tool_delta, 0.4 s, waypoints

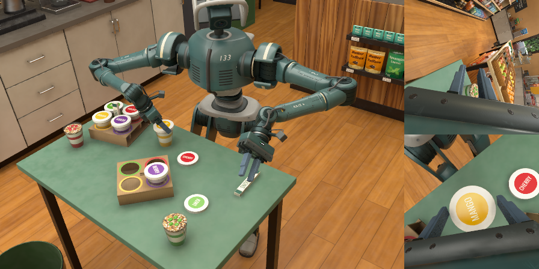R -221 946 1408, 45 87 21, 43 0 -90, 95. L 84 809 910, -38 41 -83, -73 -69 -1, 24. Base. Camera 1048, -4 58 81, 100 6 0

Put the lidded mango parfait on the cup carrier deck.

R502500496500500500488 L500500500 B500500500
